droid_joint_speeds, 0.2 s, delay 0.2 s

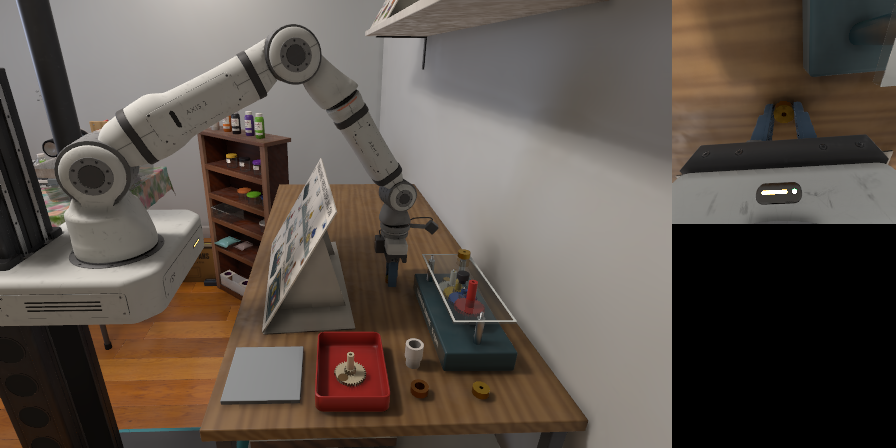R joints -14 56 90 0 33 15, 630 144 815, 0 0 -100, -2 -100 0, 26. Torso joints 568. Base. Camera 459 -706 1324, 4 92 -39, 100 -4 1

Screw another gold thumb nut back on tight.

[0.03, -0.29, 0.02, 0.00, 0.26, -0.63, 1.00, 0.000, 0.000, 0.000, 0.00]
